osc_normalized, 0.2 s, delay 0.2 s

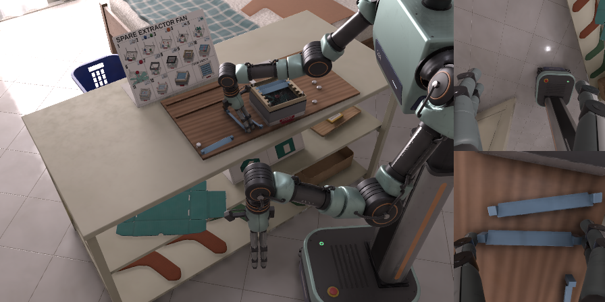R 511 -355 29, -16 -10 -98, -57 82 1, 126, tips 0 -80 143, 12 77 145, -12 80 143. L 512 318 192, 0 0 -100, 0 -100 0, 126, tips 0 75 145, 12 -74 147, -12 -74 147. Base. Camera 608 982 1214, -3 -70 -71, -100 6 -2

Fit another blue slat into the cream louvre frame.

[0.000, 0.000, 0.000, 0.000, 0.000, 0.000, -0.94, 0.000, 0.029, 0.014, 0.000, -0.031, 0.015, 0.000, -0.038, 0.017, 0.000, 0.000, 0.000, 0.000, 0.000, 0.000, -1.00, 0.000, 0.000, 0.000, 0.000, 0.000, 0.000, 0.000, 0.000, 0.000, 0.000, 0.000, 0.000]
